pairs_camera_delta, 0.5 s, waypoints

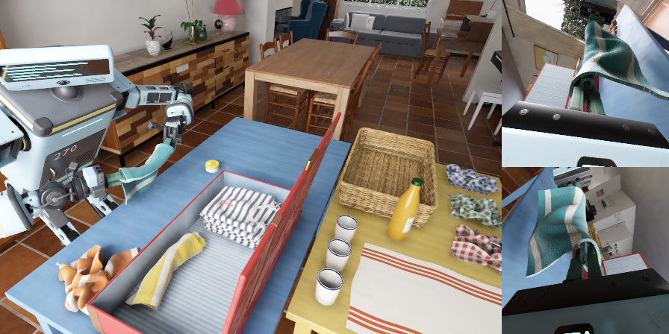R -406 31 1017, 78 -24 58, 21 -77 -61, 9. L -321 -59 1165, 0 60 -80, -21 78 59, 8. Base. Camera 740, 4 -84 -54

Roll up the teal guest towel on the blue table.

R: position x=+1 y=-1 z=-1 rotation rx=+4.1 ry=-5.4 rz=+13.8 grip=-4 | L: position x=+1 y=-3 z=+0 rotation rx=+8.9 ry=-8.5 rz=+8.8 grip=-3 | base forward=+0 left=+0 turn_left=+0.0
